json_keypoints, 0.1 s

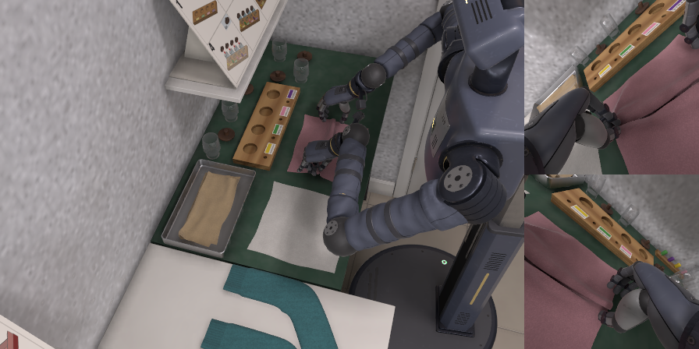R 386 -322 33, 2 0 -100, 100 -8 2, 41, tips 15 18 125, 21 75 126, 4 72 125, -12 72 121, -28 75 110. L 412 -118 34, 2 0 -100, -98 21 -2, 0, tips 15 -37 124, 21 -50 125, 4 -52 124, -13 -47 122, -28 -90 109. Base. Camera 320 950 1372, 15 -60 -79, -98 -18 -5
{"right": {"points": [383.8, -321.9, 153.0, 355.7, -319.6, 32.5, 416.1, -324.6, 33.6], "thumb": [15.0, 18.2, 124.6], "index": [21.1, 75.3, 125.9], "middle": [4.1, 72.3, 125.2], "ring": [-12.2, 72.4, 121.3], "little": [-28.4, 75.5, 110.1]}, "left": {"points": [409.6, -117.6, 154.2, 402.3, -115.8, 34.0, 421.8, -120.0, 34.4], "thumb": [15.0, -36.5, 123.8], "index": [20.9, -49.6, 125.4], "middle": [4.1, -52.2, 124.3], "ring": [-12.6, -47.0, 121.8], "little": [-28.0, -90.1, 109.0]}, "base": [0.0, 0.0, 0.000]}

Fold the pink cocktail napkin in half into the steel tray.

{"right": {"points": [385.9, -322.4, 149.9, 354.1, -319.2, 29.7, 419.5, -324.6, 30.1], "thumb": [14.9, 16.5, 124.5], "index": [21.4, 77.1, 125.7], "middle": [4.1, 77.5, 125.6], "ring": [-12.6, 78.2, 121.3], "little": [-27.7, 80.0, 108.9]}, "left": {"points": [409.6, -117.6, 153.9, 402.2, -115.8, 33.7, 421.8, -120.0, 34.1], "thumb": [16.2, -45.4, 121.0], "index": [20.2, -43.2, 123.4], "middle": [4.5, -52.0, 124.3], "little": [-27.7, -90.2, 109.0]}}
